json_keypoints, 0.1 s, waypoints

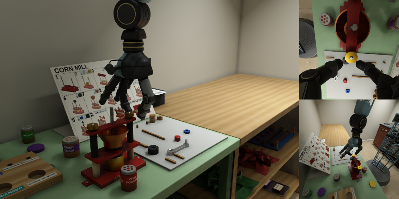R 659 -157 171, 0 0 -100, 93 -37 0, 31, tips 0 -28 176, 30 123 159, 0 27 178, -30 120 161. Camera 320 546 431, 37 -89 -28, -92 -38 -1
{"arm": {"points": [659.6, -156.9, 290.7, 635.7, -147.1, 170.8, 683.1, -165.9, 170.7], "thumb": [0.0, -27.5, 175.5], "index": [30.3, 122.7, 158.7], "middle": [0.0, 26.8, 177.9], "ring": [-30.3, 120.5, 160.8]}}

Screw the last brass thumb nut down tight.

{"arm": {"points": [659.7, -136.4, 292.0, 634.8, -126.7, 172.1, 683.7, -145.8, 171.9], "thumb": [0.0, -29.1, 175.7], "index": [30.3, 123.3, 158.5], "middle": [0.0, 26.9, 178.0], "ring": [-30.3, 123.5, 157.7]}}
